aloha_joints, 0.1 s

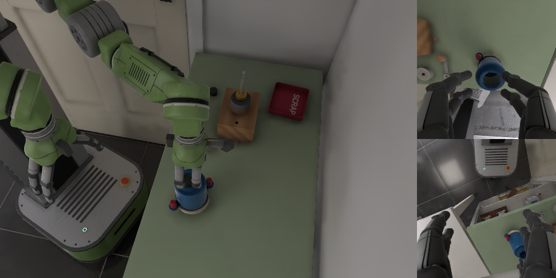R joints -17 -49 94 74 105 165 32, 374 -110 236, 0 0 -100, 0 100 0, 126, tips 18 -74 147, 18 74 147, -18 74 147, -18 -74 147. L joints -16 14 56 32 134 128 -95, 580 54 171, 0 0 -100, 41 -91 0, 52, tips 19 34 146, 18 -34 147, -18 -34 146, -18 36 146. Torso joints 742. Base. Camera 824 -256 918, -29 45 -84, 85 53 0
[-0.279, 0.250, 0.978, 0.559, 2.343, 2.235, -1.666, 0.41, 0.019, 0.034, 0.146, 0.018, -0.034, 0.147, -0.018, -0.034, 0.146, -0.018, 0.036, 0.146, -0.295, -0.849, 1.635, 1.283, 1.828, 2.880, 0.553, 1.00, 0.018, -0.074, 0.147, 0.018, 0.074, 0.147, -0.018, 0.074, 0.147, -0.018, -0.074, 0.147, 0.742, 0.000, 0.000, 0.000]

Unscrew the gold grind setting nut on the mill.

[-0.200, 0.147, 1.135, 0.551, 2.293, 2.312, -1.892, 0.34, 0.019, 0.029, 0.146, 0.018, -0.030, 0.146, -0.018, -0.030, 0.146, -0.018, 0.031, 0.146, -0.296, -0.849, 1.635, 1.284, 1.828, 2.880, 0.553, 1.00, 0.018, -0.074, 0.147, 0.018, 0.074, 0.147, -0.018, 0.074, 0.147, -0.018, -0.074, 0.147, 0.742, 0.000, 0.000, 0.000]
